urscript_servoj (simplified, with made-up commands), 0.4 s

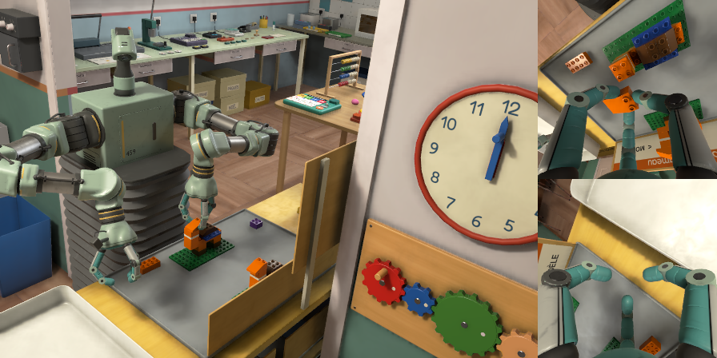R joints 108 65 -114 125 -142 87 40, 497 -353 933, 46 -14 -88, -89 -2 -46, 47, tips 0 -32 132, 27 16 133, -27 15 132. L joints 86 8 -77 101 -133 121 141, 433 -54 954, 0 -9 -100, -2 100 -9, 25, tips 0 16 143, 20 -9 145, -21 -9 145. Torso joints 324. Base. Camera 1359 -930 1723, -55 71 -44, 76 64 8
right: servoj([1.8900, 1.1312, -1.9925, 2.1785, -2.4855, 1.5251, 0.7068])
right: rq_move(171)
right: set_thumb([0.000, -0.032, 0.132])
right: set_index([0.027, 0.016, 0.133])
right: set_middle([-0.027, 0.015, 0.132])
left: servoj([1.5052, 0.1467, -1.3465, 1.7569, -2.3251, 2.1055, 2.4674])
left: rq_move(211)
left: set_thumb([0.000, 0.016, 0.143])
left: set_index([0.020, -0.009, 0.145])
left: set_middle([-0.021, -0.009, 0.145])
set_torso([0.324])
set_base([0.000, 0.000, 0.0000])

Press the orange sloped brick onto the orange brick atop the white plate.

right: servoj([1.8892, 1.1310, -1.9927, 2.1767, -2.4850, 1.5240, 0.7060])
right: set_thumb([0.000, -0.031, 0.132])
left: servoj([1.4861, 0.1763, -1.3342, 1.8988, -2.3205, 2.1332, 2.5422])
left: rq_move(237)
left: set_thumb([0.000, 0.006, 0.139])
left: set_index([-0.002, 0.000, 0.133])
left: set_middle([0.002, -0.001, 0.134])
set_base([0.000, 0.000, -0.0001])
